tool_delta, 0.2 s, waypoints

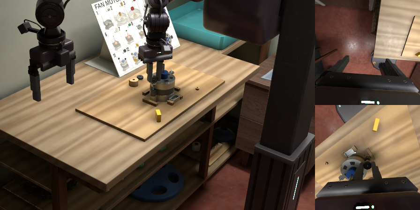R 36 843 1643, 0 100 0, -89 0 -46, 23. L -231 659 1200, 0 100 0, 57 0 82, 110. Base. Camera 953, 3 50 86, 100 -6 0

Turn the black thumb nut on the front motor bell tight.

R500500500500500554477 L500500500 B500500500
